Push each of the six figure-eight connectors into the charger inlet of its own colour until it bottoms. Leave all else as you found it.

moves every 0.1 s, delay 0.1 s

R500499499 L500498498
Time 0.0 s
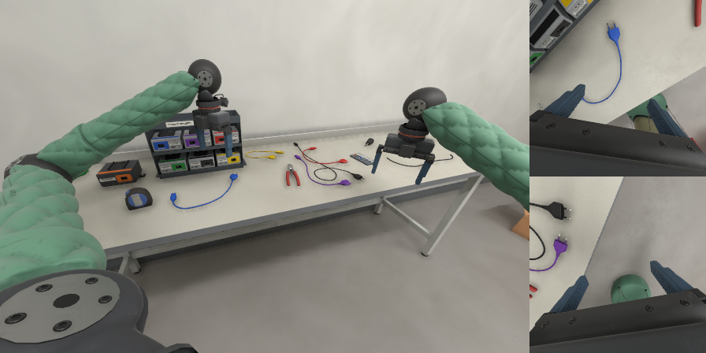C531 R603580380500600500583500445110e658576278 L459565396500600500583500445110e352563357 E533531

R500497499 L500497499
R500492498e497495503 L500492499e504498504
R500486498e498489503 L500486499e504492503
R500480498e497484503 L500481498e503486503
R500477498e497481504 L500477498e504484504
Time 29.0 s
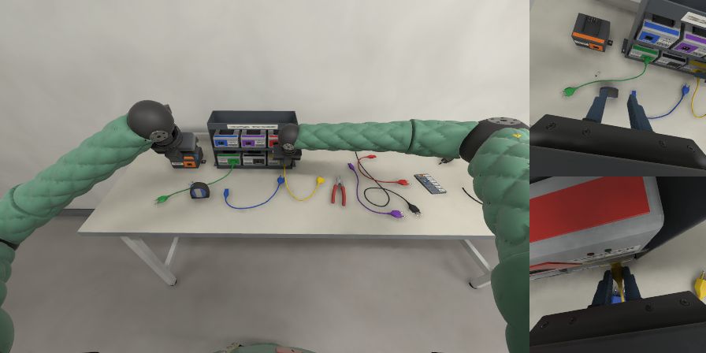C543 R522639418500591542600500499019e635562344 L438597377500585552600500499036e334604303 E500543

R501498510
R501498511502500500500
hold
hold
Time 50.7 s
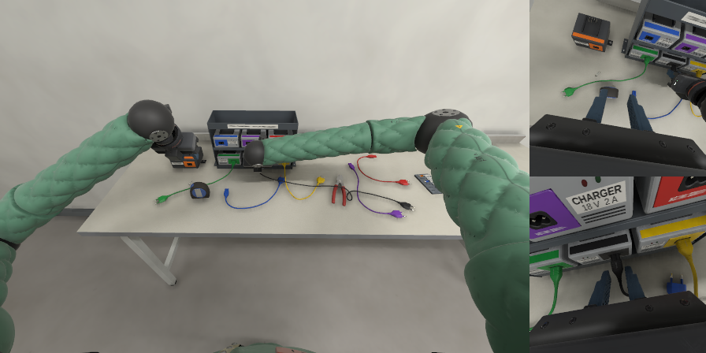C543 R493639414500579561600500499026e613563356 L438597376500585552600500499036e335604303 E500543

R501500505
hold
hold
R501498498500500500474
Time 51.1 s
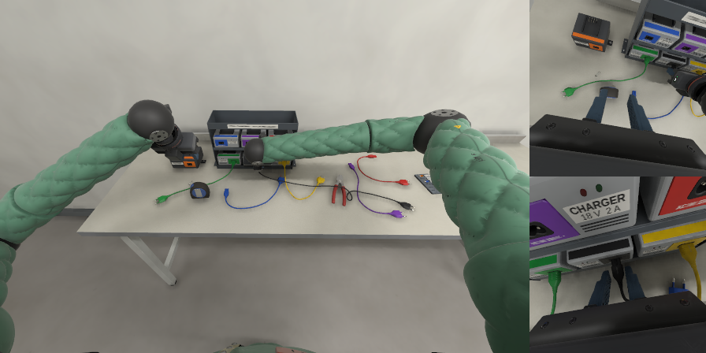C543 R493639416500580560600500499026e613563356 L438597376500585552600500499036e335604303 E500543

hold
R501498499
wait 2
R501498499498501500500
R501497500496500500500e496496502
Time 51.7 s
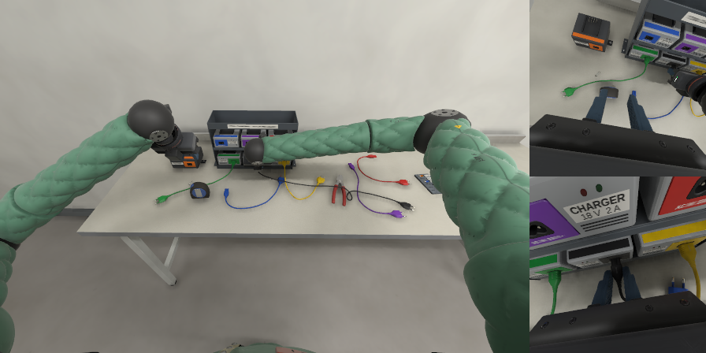C543 R493639416500580560600500500019e612563356 L438597376500585552600500499036e335604303 E500543

R501497503496500500500e496497502
R501498506
R501498508
R501499509
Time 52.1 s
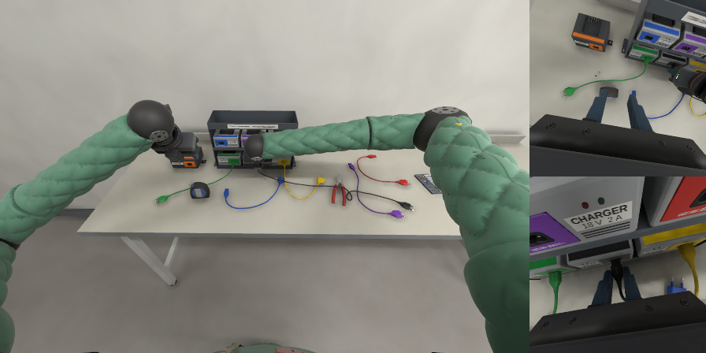C543 R493639417500583556600500499019e612562356 L438597376500585552600500499036e335604303 E500543

R501499510
R501498512
hold
hold
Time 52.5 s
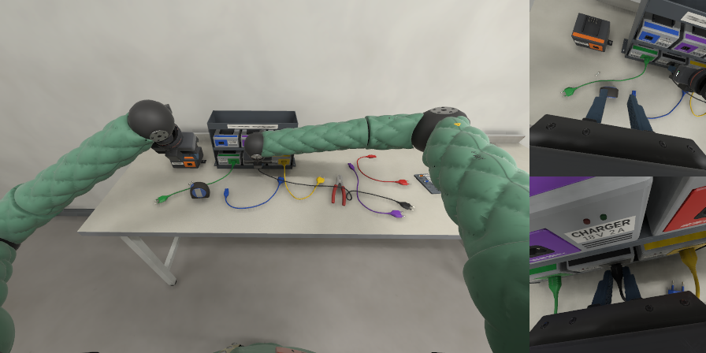C543 R493639419501584555600500499020e611562357 L438597377500585552600500499036e335604303 E500543

hold
hold
R501499502 L487498499
R501499499503500500517 L471498499
R500499498502500500500 L456498498
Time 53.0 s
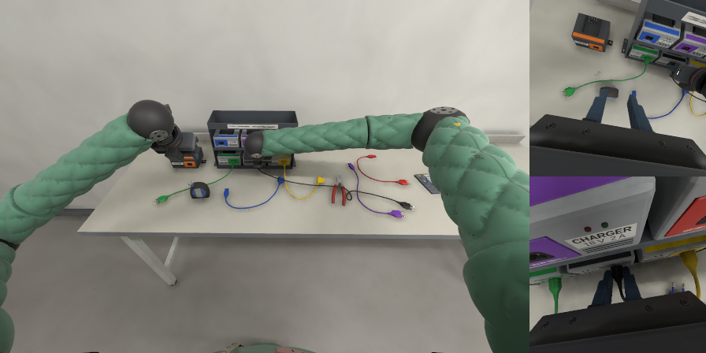C543 R493639419501583555600500499019e611562357 L434597377500585552600500499036e330602297 E500543

R499496497 L448498498
R497485491e496494502 L445497498
R494473482e496488502 L443497498e466464444
R483468472502499500500e489487505 L444498498e471459446
